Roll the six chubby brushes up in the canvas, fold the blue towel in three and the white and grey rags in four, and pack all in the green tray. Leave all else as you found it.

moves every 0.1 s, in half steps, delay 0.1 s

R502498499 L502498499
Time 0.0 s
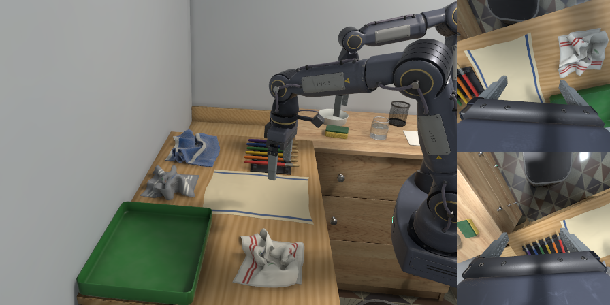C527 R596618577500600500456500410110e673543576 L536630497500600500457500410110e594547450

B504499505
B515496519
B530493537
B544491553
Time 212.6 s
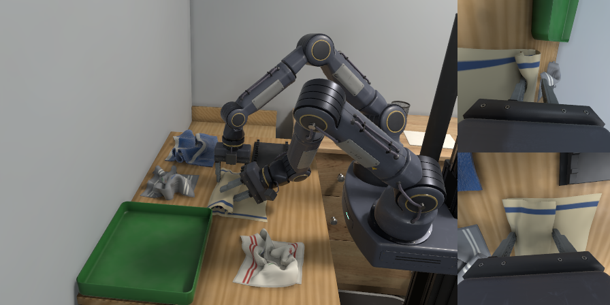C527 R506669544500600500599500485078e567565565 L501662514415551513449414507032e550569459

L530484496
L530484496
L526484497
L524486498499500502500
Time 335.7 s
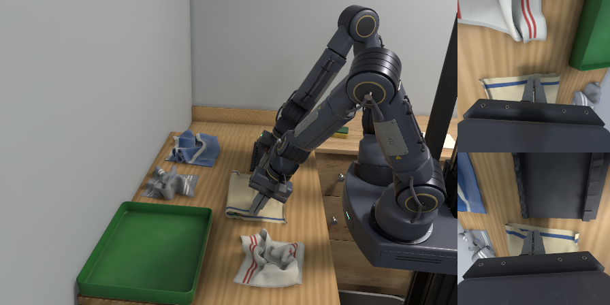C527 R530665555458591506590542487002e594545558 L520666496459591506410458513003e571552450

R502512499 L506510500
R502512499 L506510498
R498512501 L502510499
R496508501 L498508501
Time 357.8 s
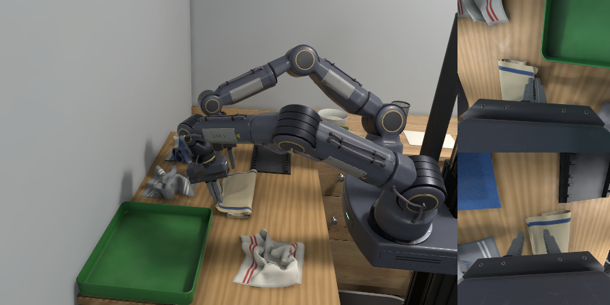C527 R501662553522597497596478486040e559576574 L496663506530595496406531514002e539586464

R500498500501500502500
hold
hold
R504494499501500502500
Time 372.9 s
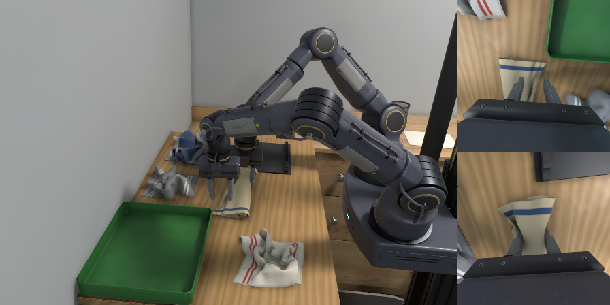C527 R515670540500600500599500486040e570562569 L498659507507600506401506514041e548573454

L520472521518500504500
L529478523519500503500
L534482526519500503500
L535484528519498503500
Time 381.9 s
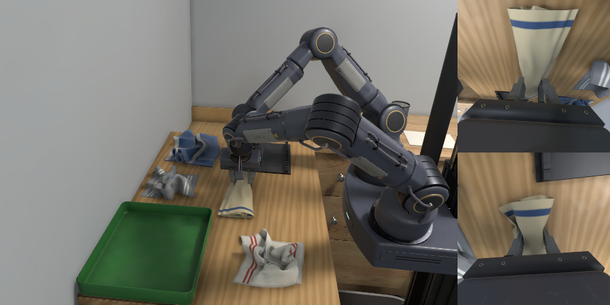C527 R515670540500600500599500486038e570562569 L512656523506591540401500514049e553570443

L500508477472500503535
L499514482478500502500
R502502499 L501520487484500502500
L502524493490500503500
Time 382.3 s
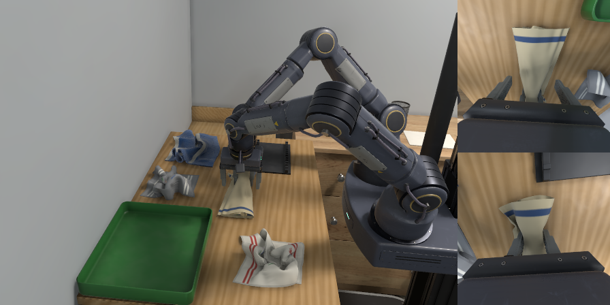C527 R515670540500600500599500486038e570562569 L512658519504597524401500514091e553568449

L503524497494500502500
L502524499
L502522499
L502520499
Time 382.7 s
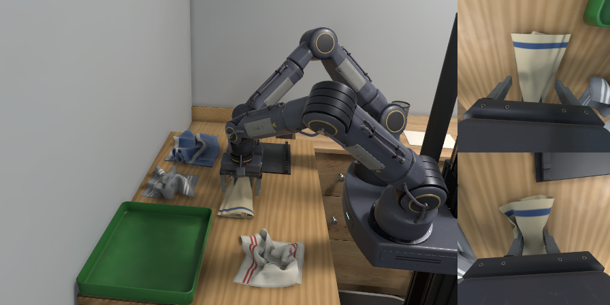C527 R515670540500600500599500486038e570562569 L512663518503598521401500514091e552569450

L502520499
L500518500
L502516499
L502510499
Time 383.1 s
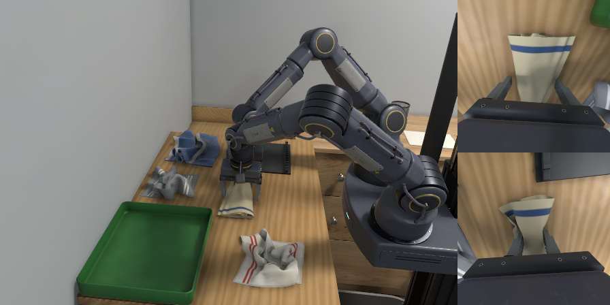C527 R515670540500600500599500486038e570562569 L512668518503598521401500514091e550571451

L502506501
hold
hold
hold
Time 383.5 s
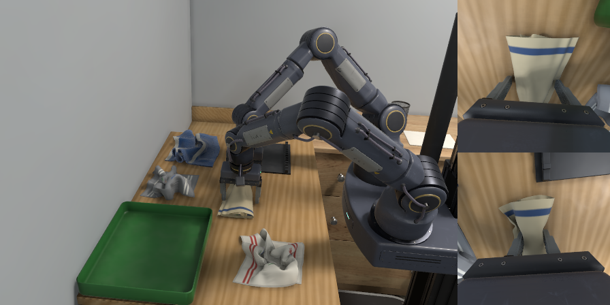C527 R515670540500600500599500486038e570562569 L512669518503598521401500514091e550571451

R502502501500500500508 L502498499500500500497
R502502501500500500508
R502500501501500502497
R502498499
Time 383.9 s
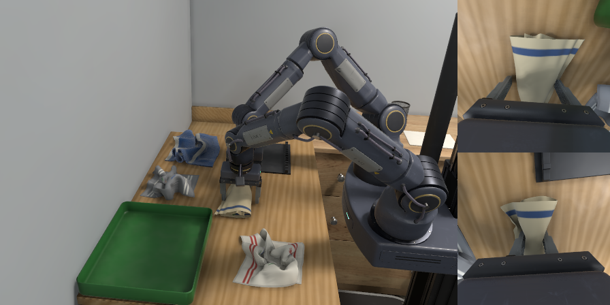C527 R515670541500600500599500486034e569562569 L512669518503598521401500514091e550571451

R502498499500500500497 L502500499500500500497
hold
R502500499500500500497 L500500500500500500497
hold
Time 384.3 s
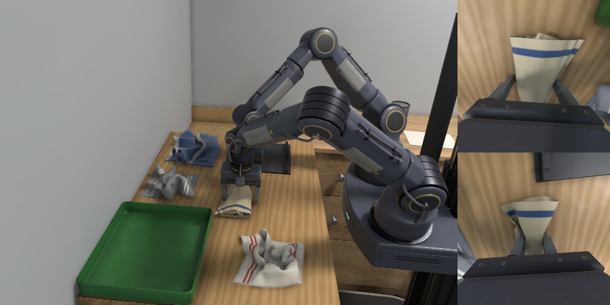C527 R515670541500600500599500486031e570562569 L512669518503598521401500514086e550572451

L502498501500500500497
hold
L502498501500500500497
R501498502500500500497
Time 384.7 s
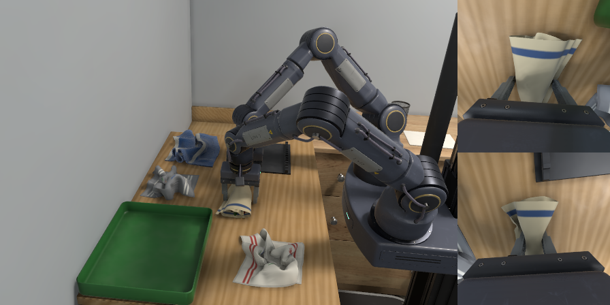C527 R515670540500600500599500486029e570562569 L512669518503598521401500514080e549572451

L502498499500500500497
R502500499
L502498499500500500497
hold
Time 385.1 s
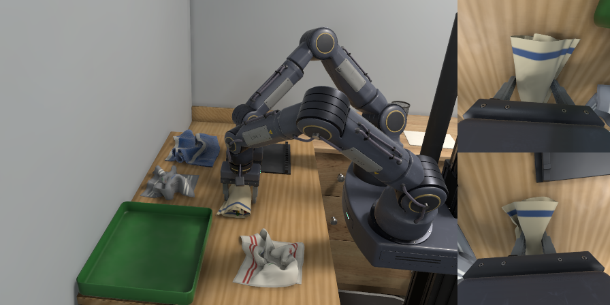C527 R515670540500600500599500486028e570562569 L512669518503598521401500514071e549572451

L502500499500500500497
hold
L502500501501500502497
L502498501
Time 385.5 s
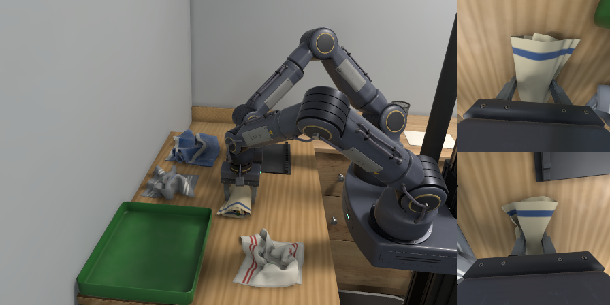C527 R515670540500600500599500486028e570562569 L512669518504598521401500514068e549572451

L502498499500500500497
hold
L502498499500500500497
L502498501
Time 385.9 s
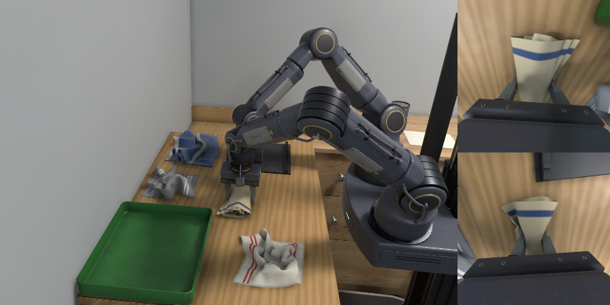C527 R515670540500600500599500486028e570562569 L512669518503598521401500514059e550572451

L502498501498500501497
hold
L500500500500500500497
hold
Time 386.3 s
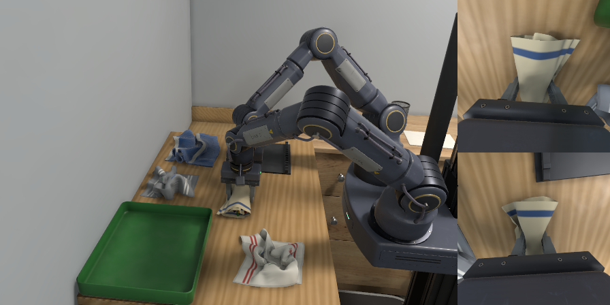C527 R515670540500600500599500486028e570562569 L512669518503598520401500514056e550571451

L502498499500500500497
hold
L502498501500500500497
hold
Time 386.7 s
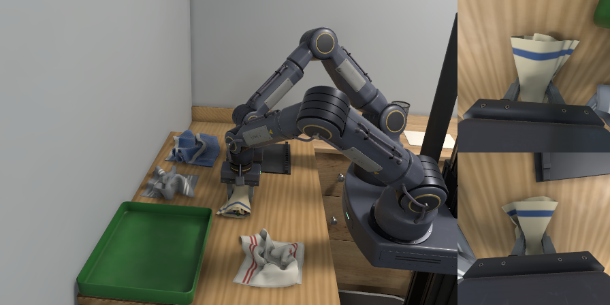C527 R515670540500600500599500486028e570562569 L512669518503598520401500514050e550571451

L502498499500500500497
L502498499
L502498499500500500497
hold
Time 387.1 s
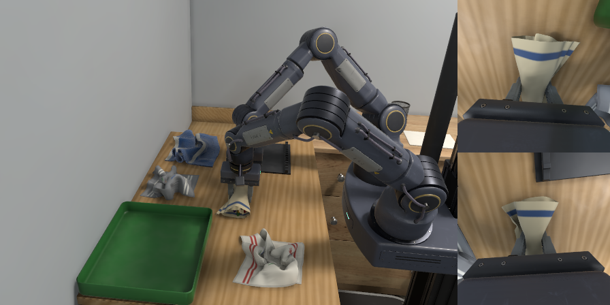C527 R515670540500600500599500486028e570562569 L512669518503598520401500514041e549571451

L501500502500500500497
hold
L502498499501500502497
L502498499
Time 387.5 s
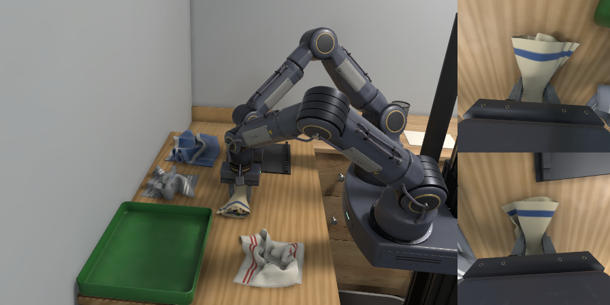C527 R515670540500600500599500486028e570562569 L512669518504598520401501514038e549572451

L502498499500500500497
hold
L502500499500500500497
hold
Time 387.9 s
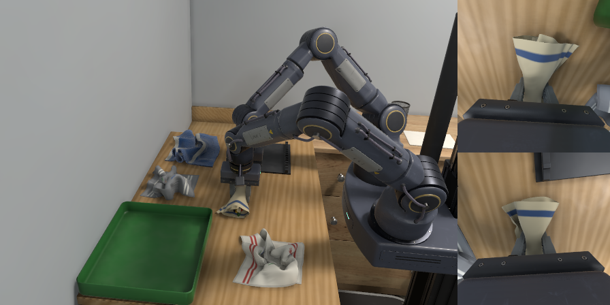C527 R515670540500600500599500486028e570562569 L512669518503598521401500514033e550571451

L502500499500500500497
hold
L502498501500500500497
hold
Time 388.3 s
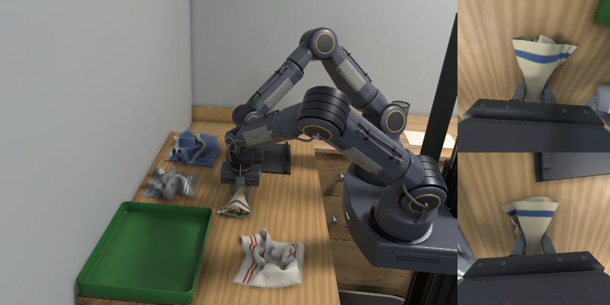C527 R515670540500600500599500486028e570562569 L512669518503598521401500514028e549572451

hold
hold
R502498501500500500510
hold
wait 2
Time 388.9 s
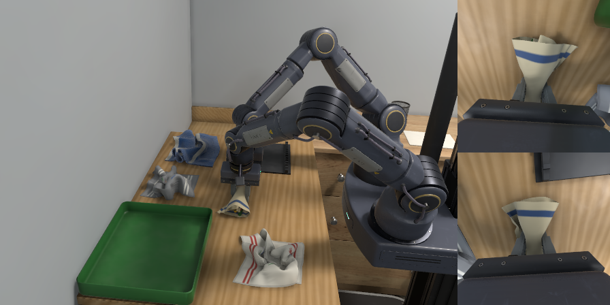C527 R515670540500600500599500486028e570562569 L512669518503598521401500514028e550571451

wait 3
R502498499
hold
R500496500
hold
hold
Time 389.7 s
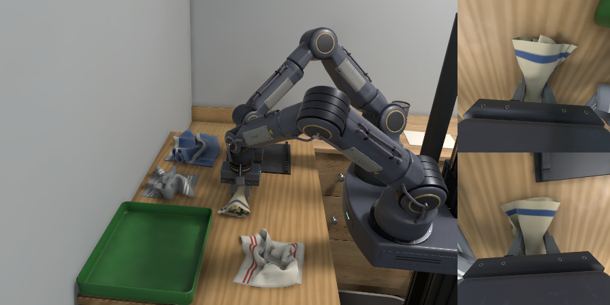C527 R515670540500600500599500486038e570562569 L512669518503598521401500514028e550571451

hold
R502496499
R502492499498500501500
R502484499
R502478501496500501500
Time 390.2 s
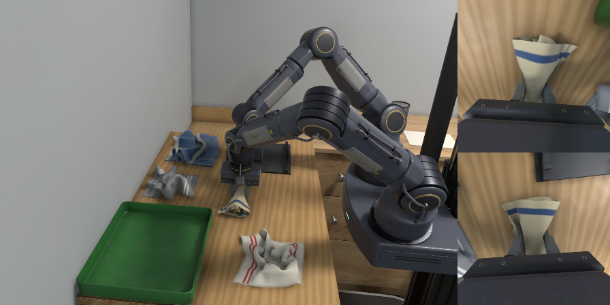C527 R515668540500600499599500486038e570561569 L512669518503598521401500514028e550571451

R502472499496500501500
R502468501494500502500
R502466499494500502500
R501468498494500500500
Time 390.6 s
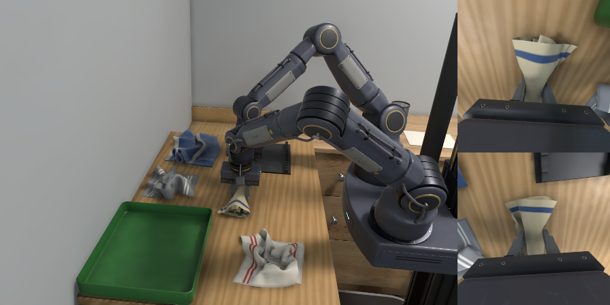C527 R515662540499600496599500486038e573559572 L512669518503598521401500514028e550571451

R502472491488500501500
R500478485480500503500
R499484482472500503500
R499490480468500503500
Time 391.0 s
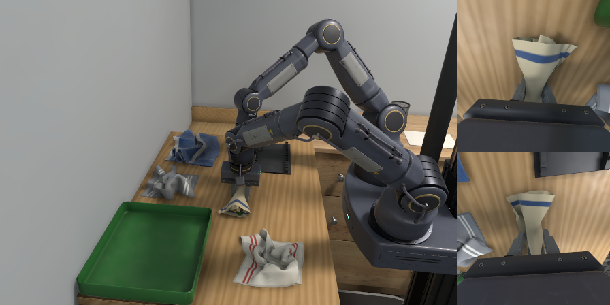C527 R515658538498599486599500486038e575558576 L512669518503598521401500514028e550571451

R499492480466500505500
R498494478464500506500
R500494477468500505500
R499494482472500503500
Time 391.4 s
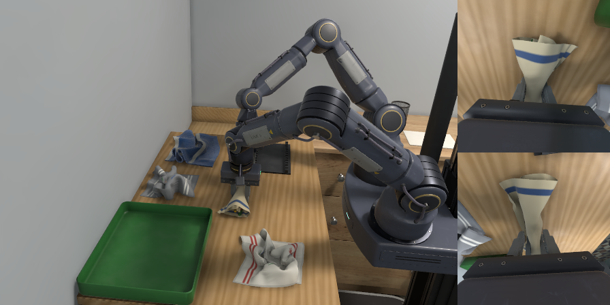C527 R514656534495592462599500486038e576559586 L512669518503598521401500514028e550571451

R500494485480500503500
R502498491488500501500
hold
R502498499498500501500
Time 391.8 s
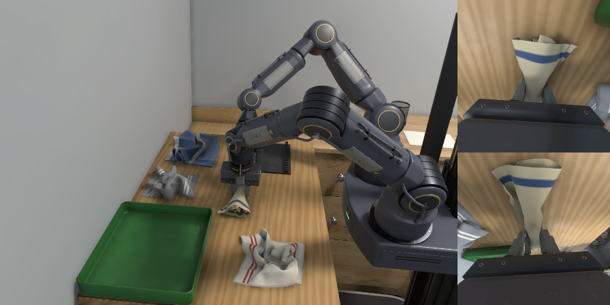C527 R514656531493587451599500486038e576562592 L512669518503598521401500514028e550571451

hold
hold
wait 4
R502502499
R502504499502500499500
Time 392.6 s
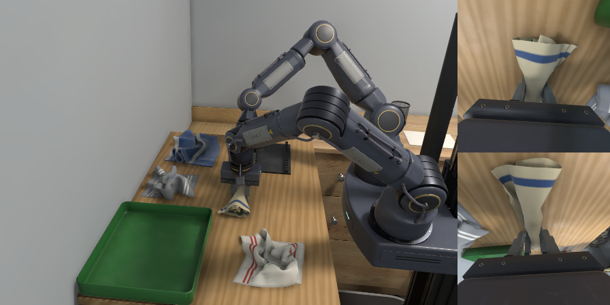C527 R514656531493587451599500486038e576562593 L512669518503598521401500514028e550571451

R502506501504500499500
R502508501506500500500
R501512504506500500500
R503514503508500500500
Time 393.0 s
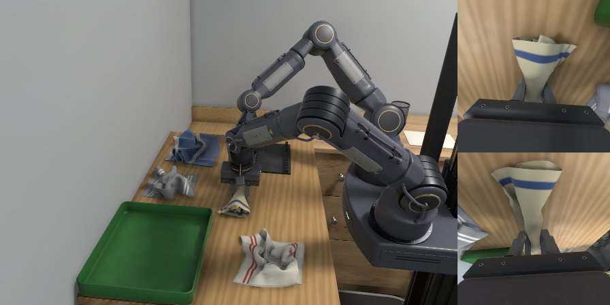C527 R514657531493588453599500486038e575562592 L512669518503598521401500514028e550571451

R503514503508500498500
R502512501506500498500
R501508502504500501500
R502504501
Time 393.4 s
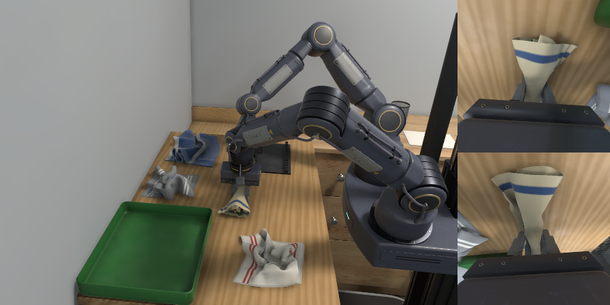C527 R514661532494590458599500486038e574563589 L512669518503598521401500514028e550571451

R502500501502500499500
hold
hold
R504500499
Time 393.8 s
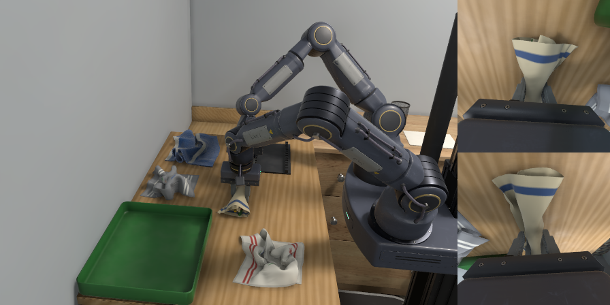C527 R514661532494591458599500486038e574563588 L512669518503598521401500514028e550571451

R504500499500500500497
R502498499
R502498499500500500496
R502498499500500500497
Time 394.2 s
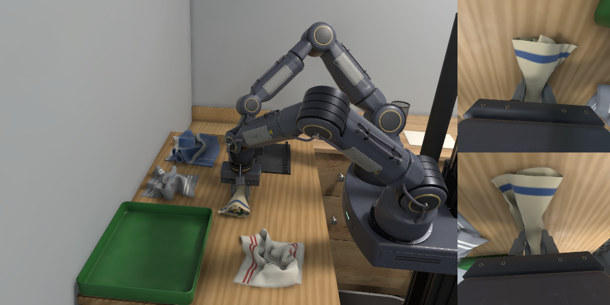C527 R514661532494591458599500486034e573563588 L512669518503598521401500514028e550571451

hold
R502498499500500500497
hold
R502500499500500500497
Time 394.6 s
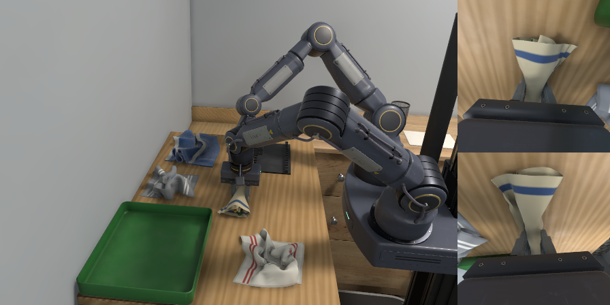C527 R514661532494591458599500486029e573563588 L512669518503598521401500514028e550571451

hold
R501498502500500500497
hold
R502500499
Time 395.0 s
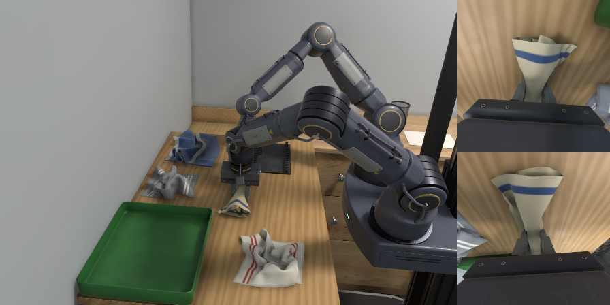C527 R514661532494591458599500486025e573563588 L512669518503598521401500514028e550571451

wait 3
R502500499500500500496
hold
R502498499
hold
